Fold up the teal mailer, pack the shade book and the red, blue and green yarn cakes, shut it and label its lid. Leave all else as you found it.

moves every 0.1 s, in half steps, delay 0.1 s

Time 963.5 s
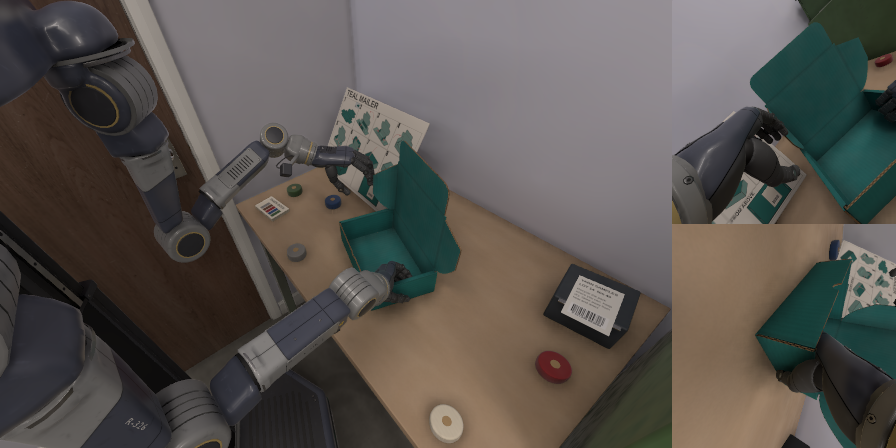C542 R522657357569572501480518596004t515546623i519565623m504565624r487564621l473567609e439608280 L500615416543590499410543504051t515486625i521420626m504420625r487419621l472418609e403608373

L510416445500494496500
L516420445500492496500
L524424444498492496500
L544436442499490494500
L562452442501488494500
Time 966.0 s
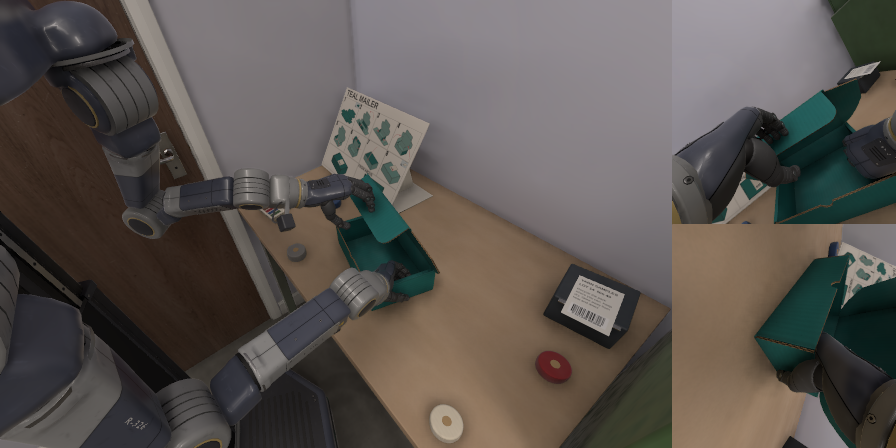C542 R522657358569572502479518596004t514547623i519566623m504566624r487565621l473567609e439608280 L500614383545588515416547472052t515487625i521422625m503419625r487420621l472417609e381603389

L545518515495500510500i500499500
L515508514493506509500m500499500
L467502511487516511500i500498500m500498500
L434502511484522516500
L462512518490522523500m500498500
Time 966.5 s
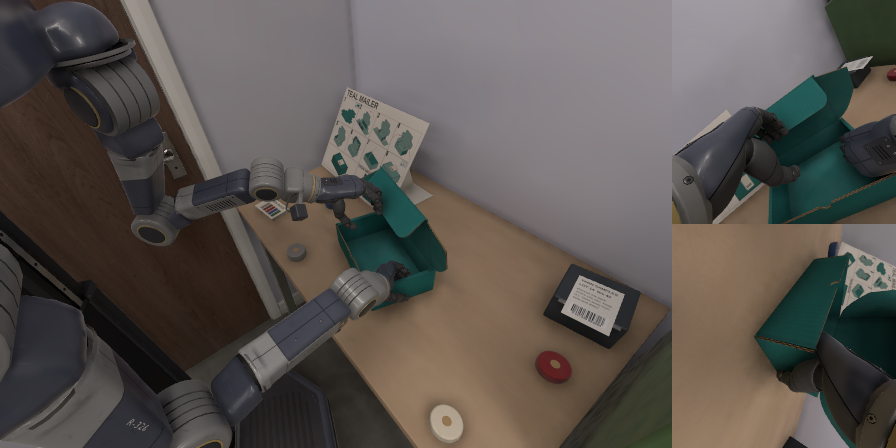C542 R522657358569572502479517596004t514547623i519566623m504566624r487565621l473567609e439608280 L501617386538593505411538475051t515487625i521421625m504421625r487420621l472417609e386605385

L509524527495520528500
L537534528497518532500r500499500
L541542528498516534500
L537554528498512534500
L533566526498508534500
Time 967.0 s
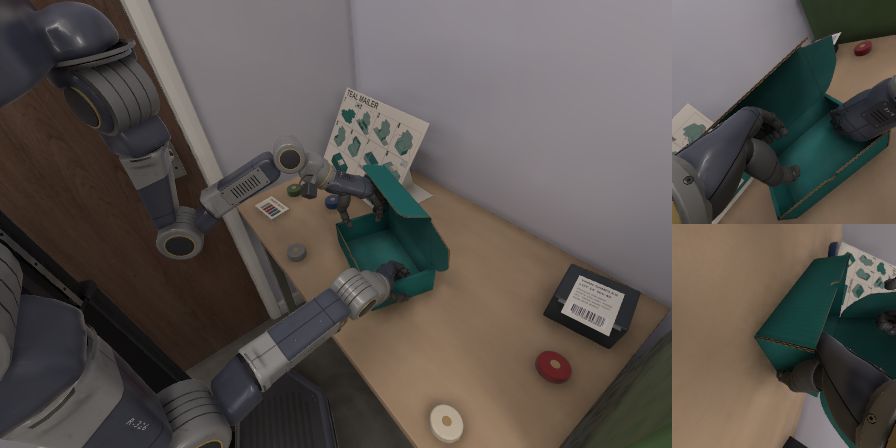C542 R522657358569572502479517596004t514547623i519566623m504566624r487565621l473567609e439608280 L503626393510599496401510490052t515487625i521420625m504419625r487419621l472417609e401608376

L528574521499506532500
L522578516499504528500e571488475
L515580512500502518500
L510580505
L504574504
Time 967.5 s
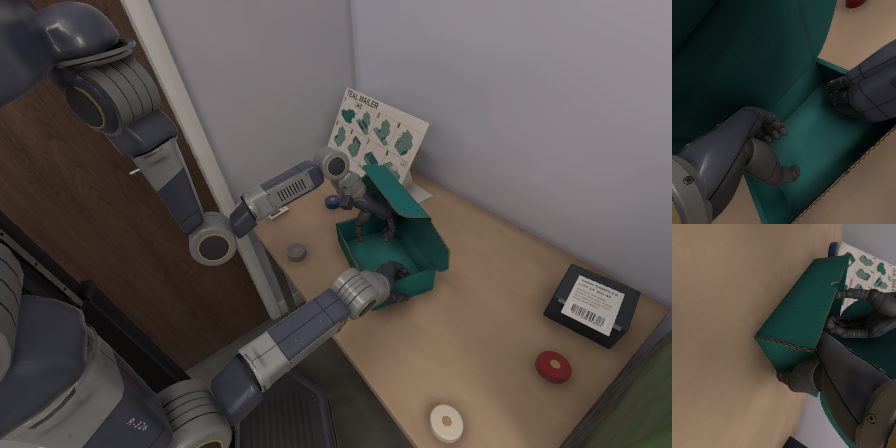C542 R522657358569572502479517596004t514547623i519566623m504566624r487565621l473567609e439608280 L508647397486599494401485494052t515487625i521420625m504419625r487419621l472417609e422607368

L502562500
L500546500
L498532500
L494526499i500498501
L492526499m500496502
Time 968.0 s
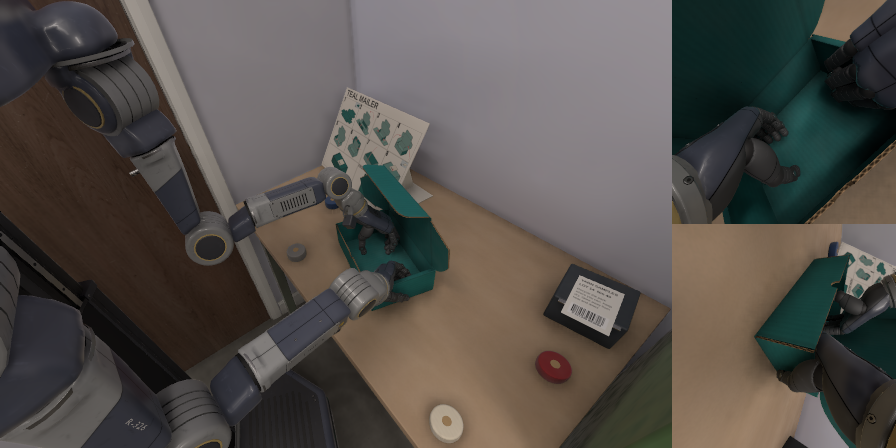C542 R522657358569572502479517596004t514547623i519566623m504566624r487565621l473567609e439608280 L509657397489599494401489494049t515487625i521422624m504423624r487419621l472417609e420607369

Li500496502
Lm500494503
Rt503520491i501494499m500496499 Li500494501
R497522494499498508500t501507498i500498500m500499500r500499500 Lm500493502
R498516496501496512500t500499500i500501500m500501500r500501500l500501500 L492526501i500493501m500492503
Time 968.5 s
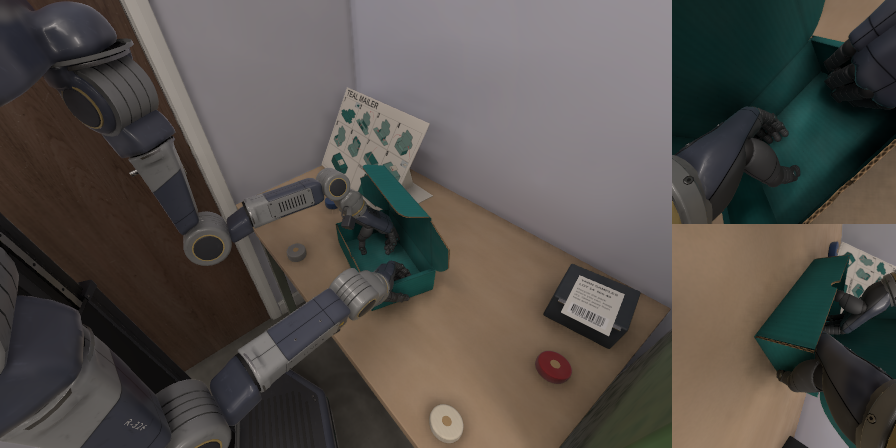C542 R521657358568573503478516596005t514546624i519566623m504567624r487565621l473567609e440608280 L509657397490599494401490494049t515487625i521423625m504423624r487419621l472417609e419607369

R498510496503496512500t500498500i500502500m500502500r500502500l500503500 Li500492501
R500502498503496512500t501497500i500504501m500503500r500504500l500504500 Lm500491503
R500496498504496515500t501497500i500505501m500504500r500505500l500505500 Li500491501m499490503
R502490500505496513500t501478500i501516501m500512500r500511500l500510500 Li500490501m499489503
R504486504507496511500t500478500i502515501m500509500r500507500l500507500 Li500489501m500488503
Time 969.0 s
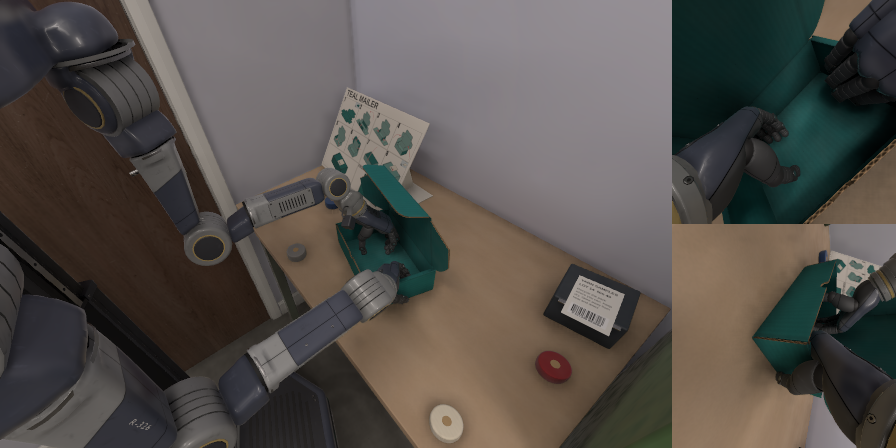C542 R521656357559580508474510596020t515538624i519574624m504573625r487572622l473574609e442608281 L509657397490599495401490494049t515487625i521423625m504423625r487419621l472417609e419607369

R506484505507498513500t500482500i502508501m500504501r500503500l499503500 Lm500488503
R504482502506500515500i501499501m500497501 Li500488500m500487502
R502474502506504517500t501497500i500495500 Lm500487502
R498458500508512521500i500494500 Li500488500
R496446496507518525500t500499500i500494500 Li500488500m500486503
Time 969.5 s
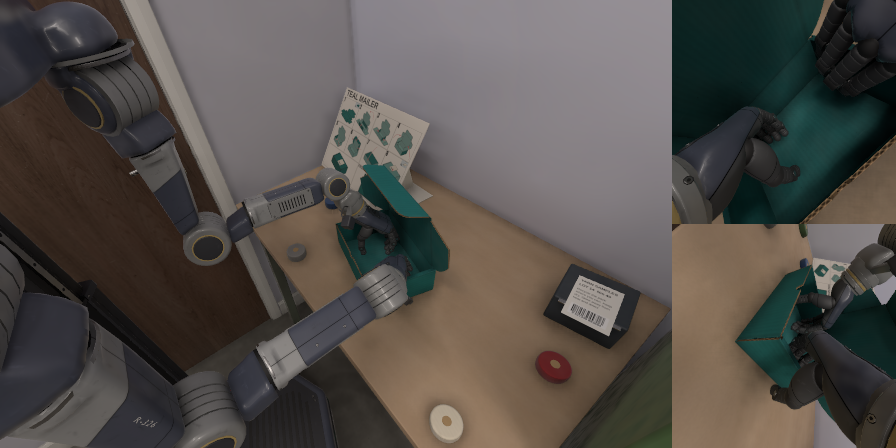C542 R521650358549587512474501597042t515520624i521579625m504575625r487575622l472577609e444607282 L509657397490599495401490494050t515487625i521422625m504422624r487419621l472417609e419607369

R499442492509520527500 Li500487500
R501446492509522527500 Lm500486503
R503458488512526521500 Lm500485503
R508474483513528513500 Li500487500
R508486481513530509500
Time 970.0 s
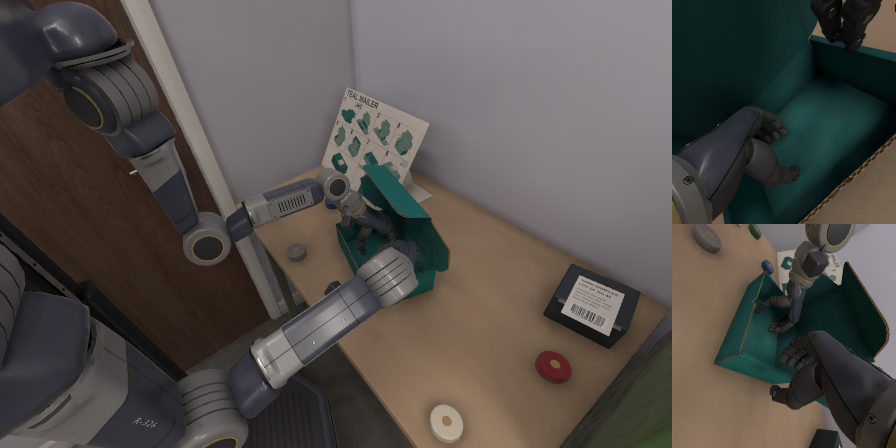C542 R519636355531594513497487599040t515520624i521574625m504575625r487575622l472577609e445607283 L509657397490599495401490494051t515487625i521421625m504421624r487419621l472417609e418607369

R510492481513532507500 Li500487500m500484503
R510494479515532506500
R510496479515532506500
R512496477514532505500 Lm500484503
R512496477514532505500 Li500492500
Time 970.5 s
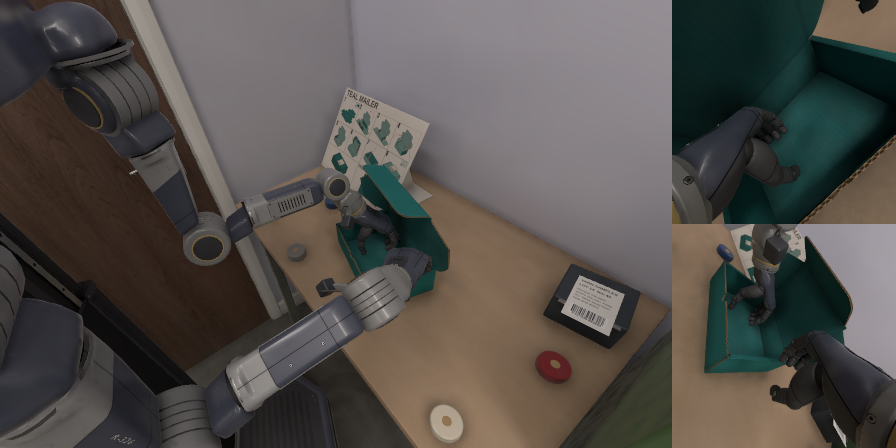C542 R521633349530594517528474592040t515520624i521574625m504575625r487575622l472577609e438608279 L509657397490599495401490494055t515487625i521415625m504419625r487419621l472417609e418607369

R512496477515532506500 Li500495500m500485503
R510496477516532504500 Li500497501
R510496477514532503500 Li500499501
R512496477514530505500 Li500500501
R514496481515530506500 Li500502500m499487503
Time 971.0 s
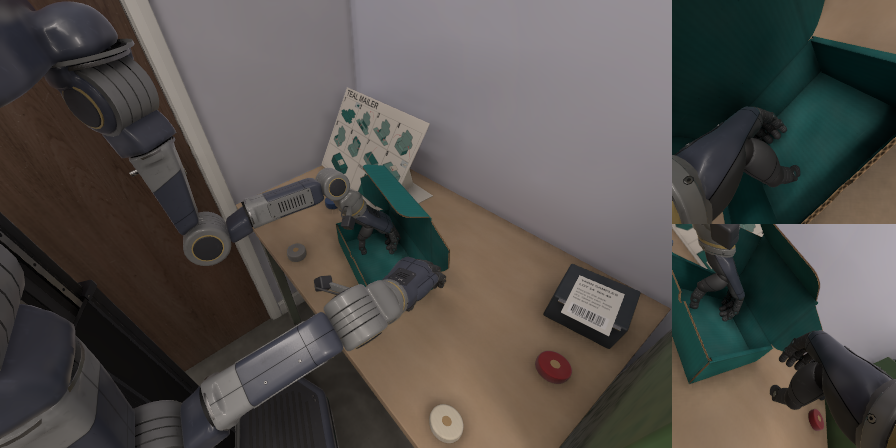C542 R524632342532592521555464575040t515520624i521574625m504575625r487575622l472577609e430609275 L509657397491599495401490494057t515487625i521413626m504418625r487419621l472417609e418607369

R516498484514532505500 Li501503500m499488503
R527500489512528505500 Li501504500
R543500496510522503500 Li501505500m499488503
R565502513506512503500 Li501506500
R577504530 Li501506500
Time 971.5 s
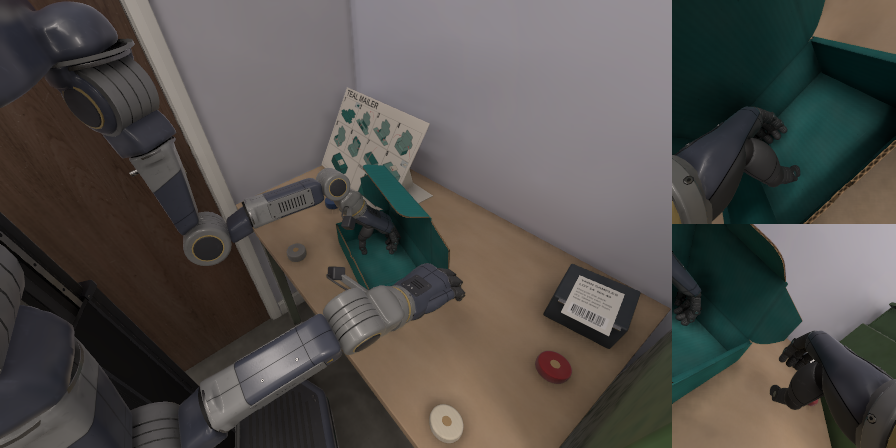C542 R532631339533591524573459554040t515520624i521574625m504575625r487575622l472577609e429609274 L510657397491599495401491493055t515487625i521415626m504419625r487419621l472417609e418607369

R550504543 Li500506500
R507502547 Li500506499
R465500530
R436500511 Li500505500
R423500520i501501500 Li500499500
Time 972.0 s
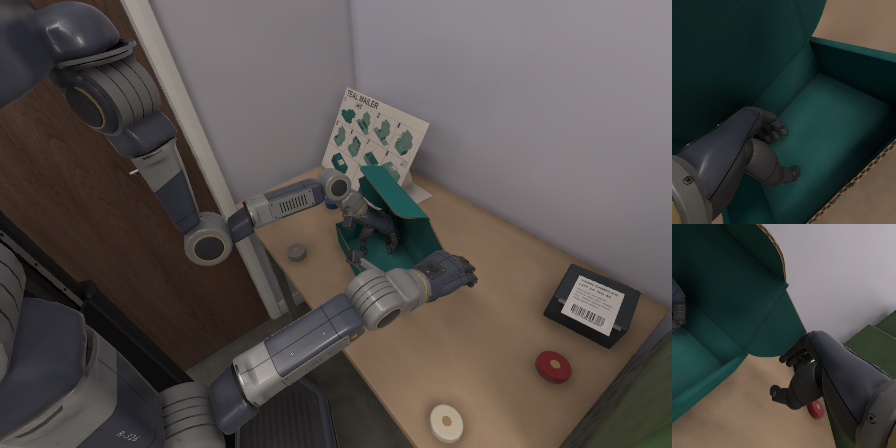C542 R537632346533591524574459553039t515520624i520573625m504575625r487575622l472577609e438608280 L510657397491599496401490493051t515487625i522422625m503420625r487419621l472417609e419607369

R428498537i502501500 Lm501486504
R444498552 Li499497500
R461498564i501501500 Lm501487504
R483500571 Li500499500m501488504
R497500570i501502500 Lm501488504
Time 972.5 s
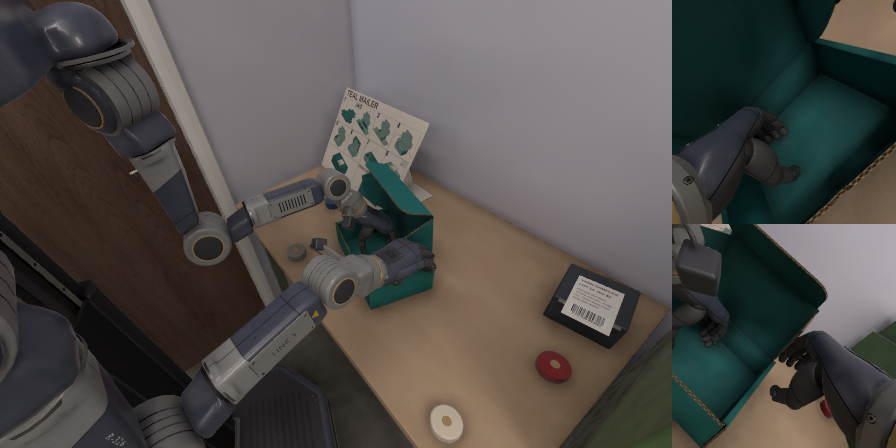C542 R522631358533591525574459553039t515520624i521573625m504575625r487575622l472577609e432609276 L510657397491599496401490493053t515487625i521420625m504419625r487419621l472417609e419607369

R501502544
R499500510
R490498465i500502500
R481494430 Lm501488504
R479494413
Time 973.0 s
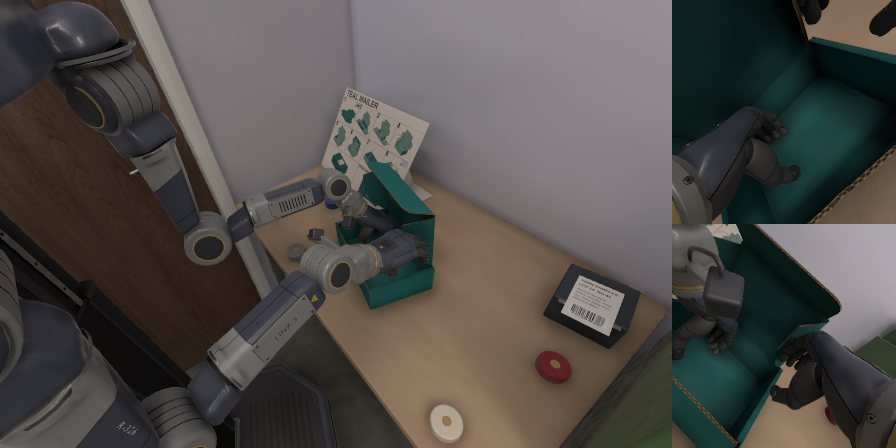C542 R520631360533591524574459554040t515520624i522575625m504575625r487575622l472577609e434609278 L510657398491599496401490493053t515487625i521420625m504419625r487419621l472417609e419607369

R481494418
R489498451i500499500 Lm501489504
R497500486
hold
hold
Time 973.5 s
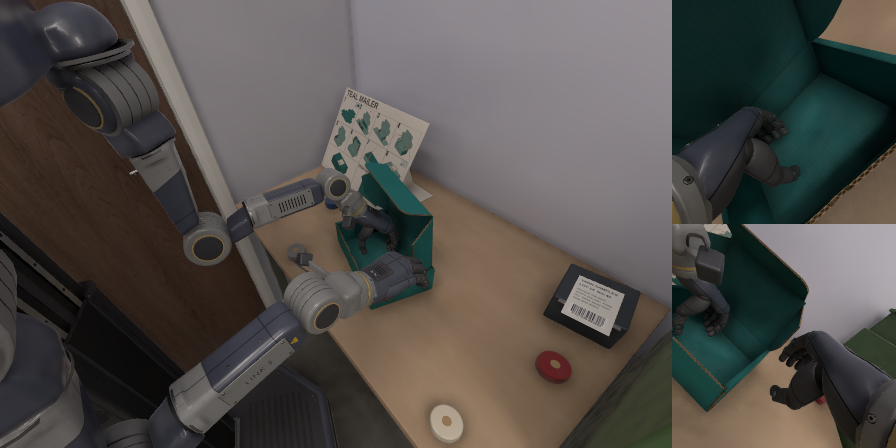C542 R516630346533591525574459554040t515520624i521575625m504575625r487575622l472577609e424608269 L510657398491599496401491493053t515487625i521420625m504419625r487419621l472417609e419607369

hold
Lm500489504
R523504492498504504500t500491500i500509500m500508500r500508500l500509500 L484504498
R561506474495508510500t500484500i500516500m500516500r500514500l500515499 L480464502497498510500
R589508461493512513500m500514500r500514500 L482428502497494506500t500509500i500491501m501484501r500492500l501494500
R595508458492514515500 L486406499498492502500t500517500i500483500m500488497r500483500l500488498
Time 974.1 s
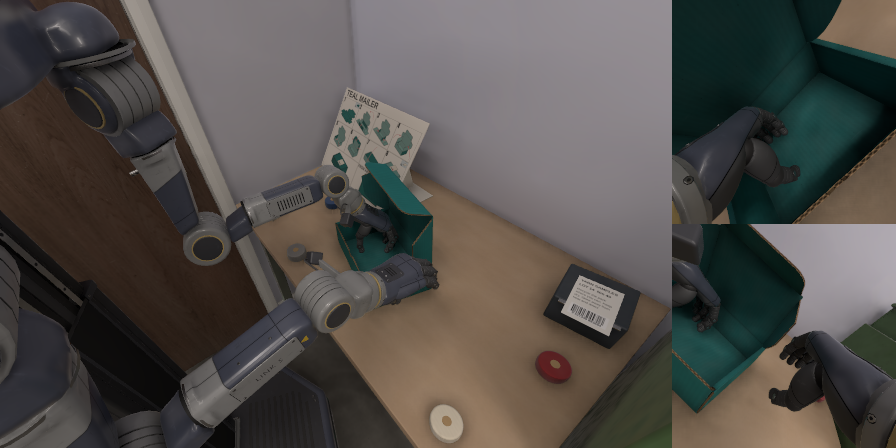C542 R523631344530593522577463552056t515512624i522583625m504583626r487583622l472586610e427609272 L507654398488599495401488493057t515487625i521420625m504410629r487419621l472417609e418608369

R591506457492512515500e567490553 L481418488502486496500t500516500i500484500m500494497r500484500l500488497
R589506455493512513500l500501500e571486554 L480444480507478489500m499500497
R589506459493512513500 L474466483509474487500l500495498
R593508458493514513500 L462478496507474487500
R595508458493514513500 L450486517505478488500
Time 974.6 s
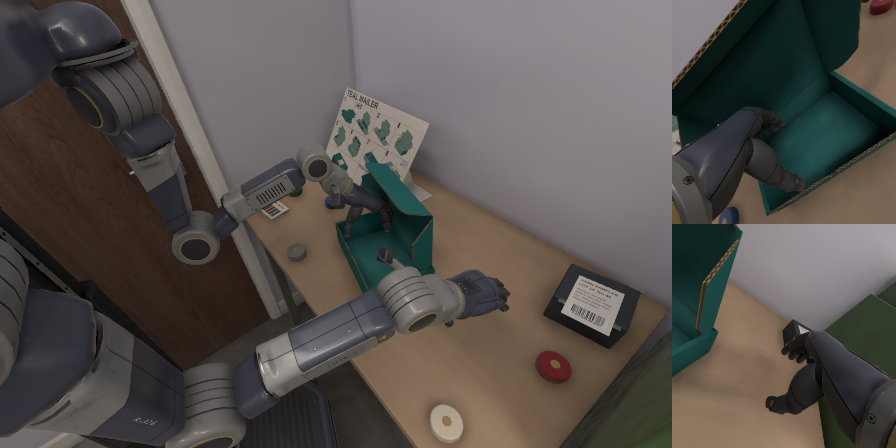C542 R549633332518598512587478545072t515504624i521590625m504590626r487591622l472592608e447606286 L503636395495600498403495476088t515504625i521401625m504401625r487401621l473403606e409609372

R593508458490514515500 L435496543503482494500
R593506458491514513500 L425502560500486500500e425486542
R593508456493514513500 L421504566500488502500e426480536
R581522460493512511500 L421504564500488500500e429478529
R561548470495508508500 L421504564500488500500e430474519
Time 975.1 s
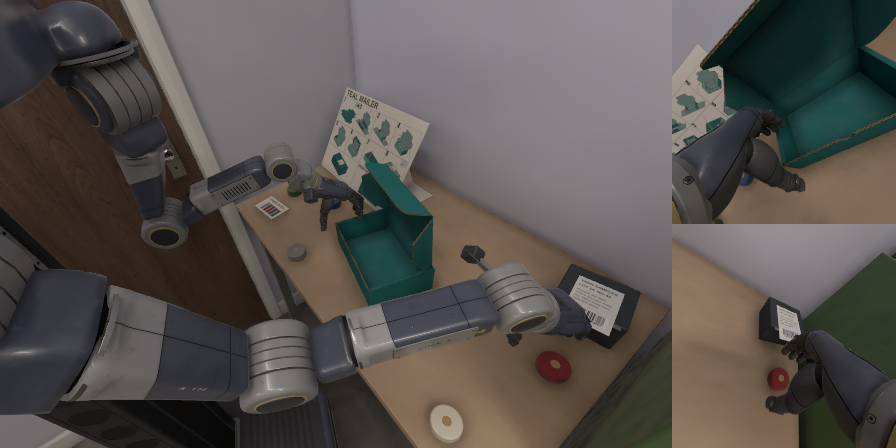C542 R575636320504600503594495534072t515504624i521590625m504590626r487591622l472591608e473593293 L486635407500600500408500460088t515505625i521401625m504401625r487401621l473401605e387605384

R536550482498504504500 L423502564500488500500e434472511
R513524491498502500500 L423502564500486500500e439470506
R500506496 L421504564500486500500e444468500
L423504566500488500500e450468499
L423504564500488500500e456470497
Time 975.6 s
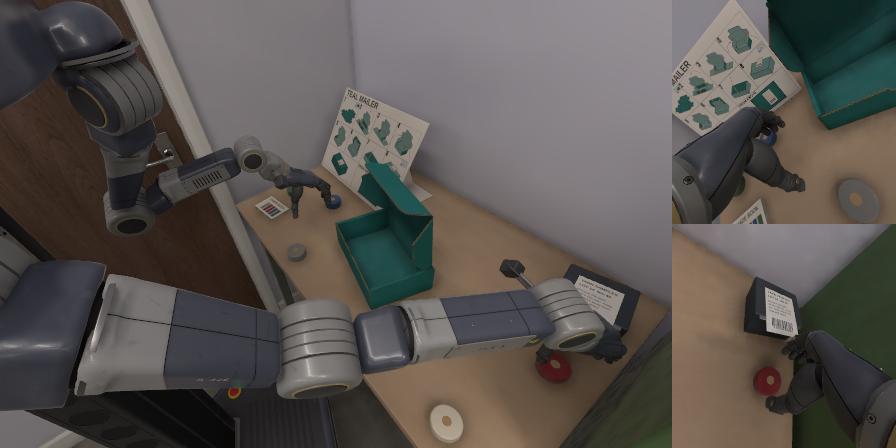C542 R584644316500600500595500531072t515504624i521590625m504590626r487591622l472591608e484583292 L464636425500600500414500449088t515505625i521401625m504401625r487401621l473401605e368597387

L423504564500486500500e458470496
R498500500 L423504564500486502500
L423504564500488502500
L423502564502488500500
L423502564502486500500
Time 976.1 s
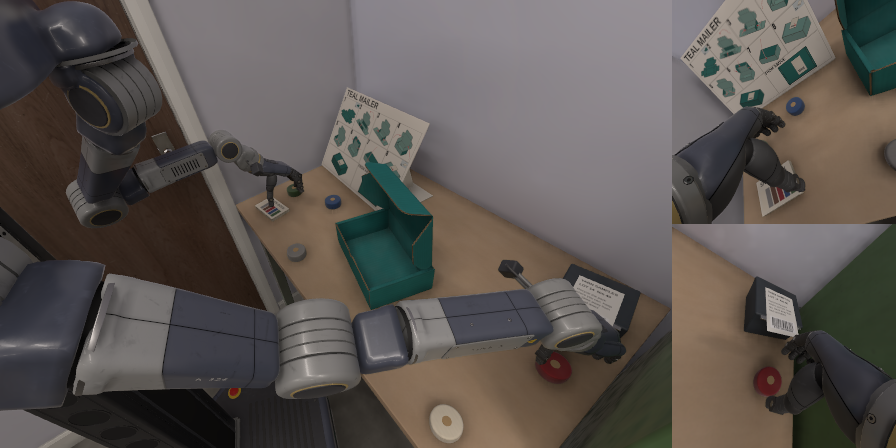C542 R584644316500600500595500531072t515504624i521590625m504590626r487591622l472591608e484584292 L443637443500600499421500439088t515505625i521401625m504401625r487401621l473401605e357588386

L432518555500488500500
L449546543500492500500
L467548525
L487524507500498500500
L496504500
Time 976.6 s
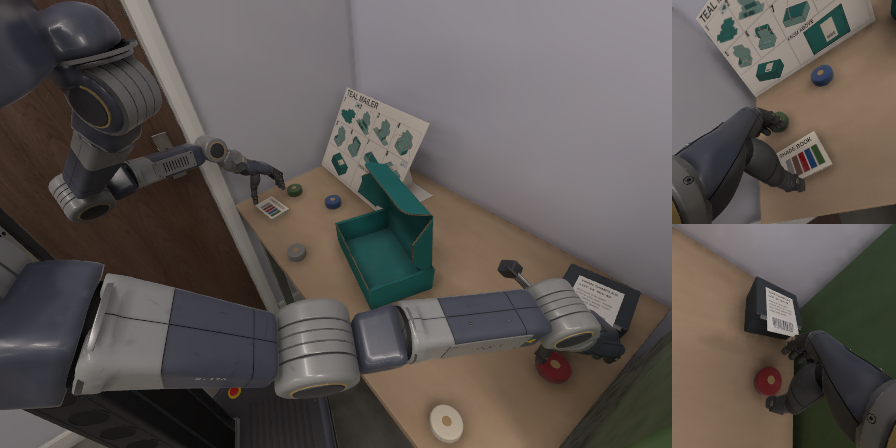C542 R584644316500600500595500531072t515504624i521590625m504590626r487591622l472591608e484584292 L427644457500600500427500432088t515505625i521401625m504401625r487401621l473401605e352584386

hold
hold
hold
hold
R496498496 L498498498
L496498498
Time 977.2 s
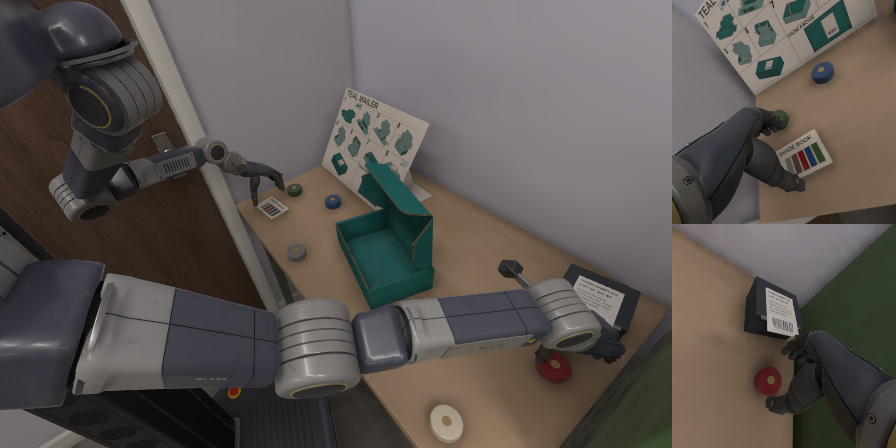C542 R584644316500600500595500531072t515504624i521590625m504590626r487591622l472591608e484584292 L427645457500600500427500432088t515505625i521401625m504401625r487401621l473401605e353584386

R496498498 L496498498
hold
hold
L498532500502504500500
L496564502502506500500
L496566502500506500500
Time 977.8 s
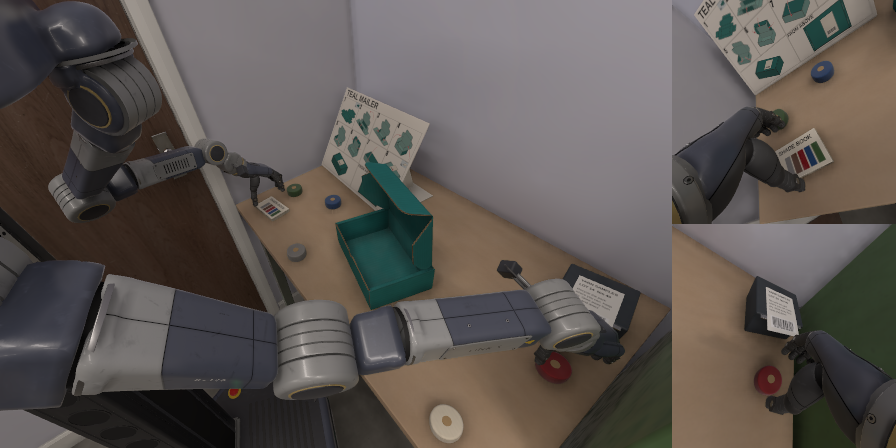C542 R584644316500600500595500531072t515504624i521590625m504590626r487591622l472591608e483584292 L427648457500600500426500433088t515505625i521401625m504401625r487401621l473401605e353584386

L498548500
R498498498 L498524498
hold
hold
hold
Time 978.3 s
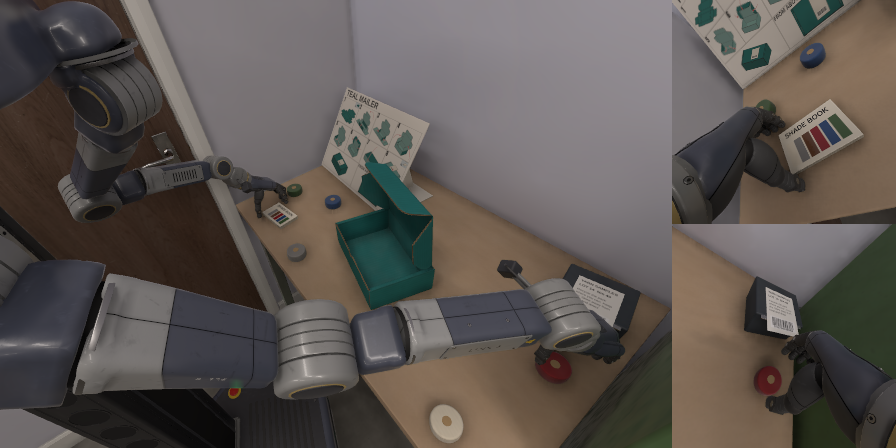C542 R584644316500600500595500531072t515504624i521590625m504590626r487591622l472591608e483584292 L426659457500600500424500435088t515505625i521401625m504401625r487401621l473401605e354586387

hold
L498476498e492490503
L500452496
L509450487500498500500
L519462472
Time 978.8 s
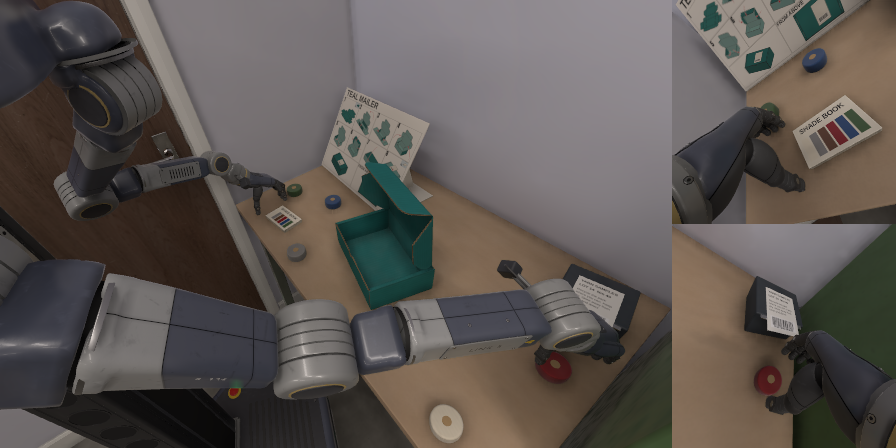C542 R584644316500600500595500531072t515504624i521590625m504590626r487591622l472591608e483584292 L426653457500600500424500435088t515505625i521401625m504401625r487401621l473401605e353584387

L531482455500498500500
L538504448500498500500
L528522465
L509534487
L500540496
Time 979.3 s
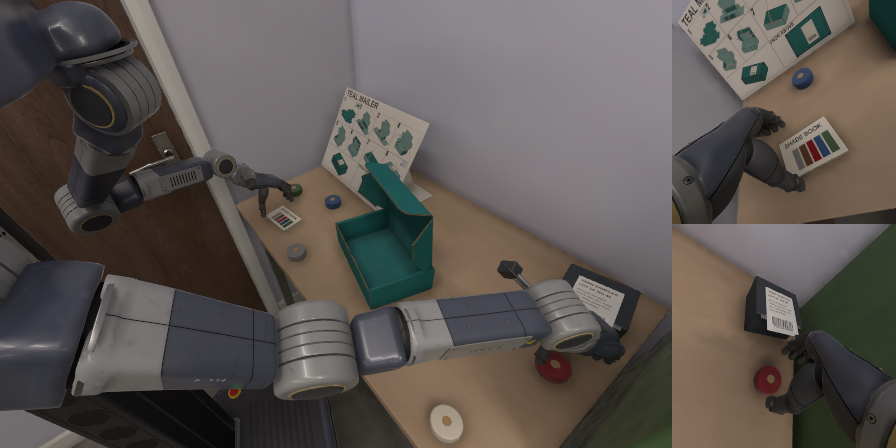C542 R584644316500600500595500530072t515504624i521590625m504590626r487591622l472591608e483584292 L434651448500600500426500433088t515505625i521401625m504401625r487401621l473401605e356589380

L498536498
L498522500
hold
hold
L498498498
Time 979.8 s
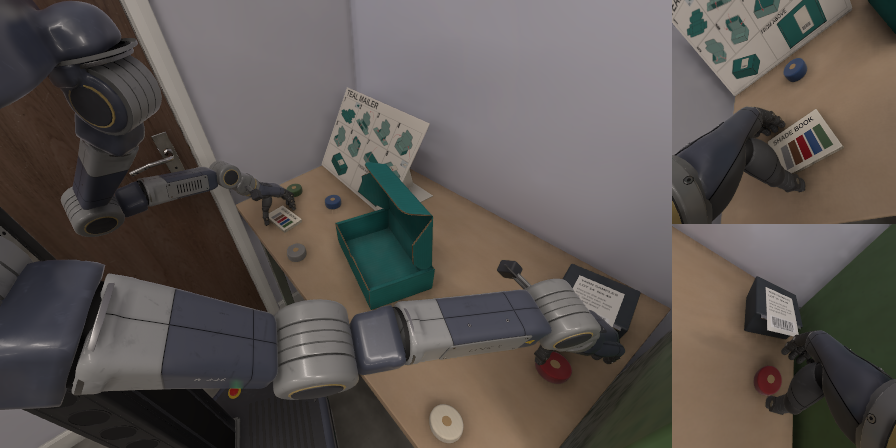C542 R584644316500600500595500531072t515504624i521590625m504590626r487591622l472591608e483584292 L434659447500600500426500433088t515505625i521401625m504401625r487401621l473401605e358590380

L498494498
L498474498
L500452496
L512454483
L521470470
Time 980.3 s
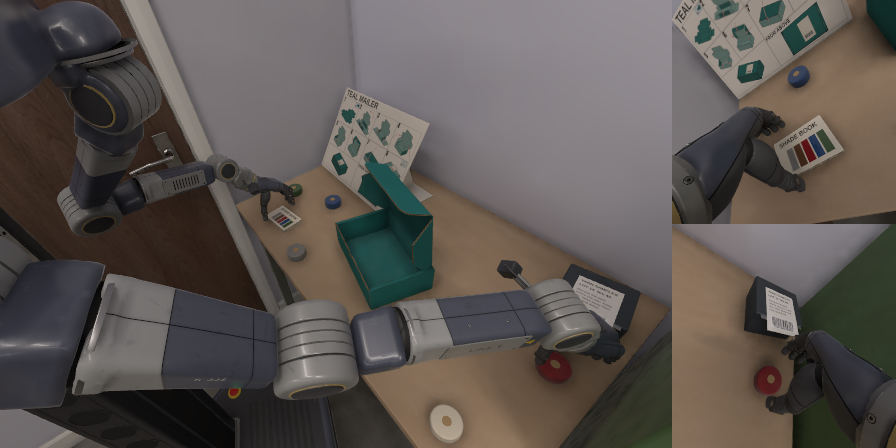C542 R584644316500600500595500531072t515504624i521590625m504590626r487591622l472591608e483584292 L435652447500600500426500433088t515505625i521401625m504401625r487401621l473401605e357589380

L519502476
L507528489
L503540494
L498540498
L498524500
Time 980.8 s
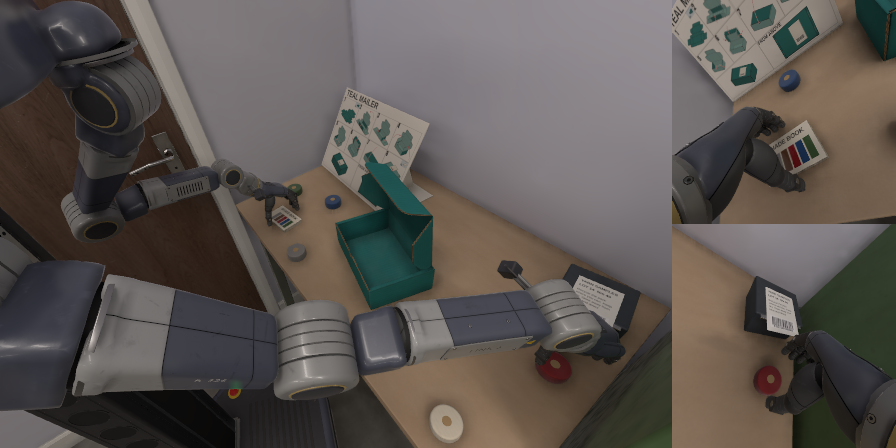C542 R584644316500600500595500530072t515504624i521590625m504590626r487591622l472591608e483584292 L438656442499600500426500433088t515505625i521401625m504401625r487401621l473401605e359591377

L498508498
L498500498
hold
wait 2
Lt500493500i500508500m500509500r500509500l500507503
Lt500489500i500512500m500513500r500512500l500510504
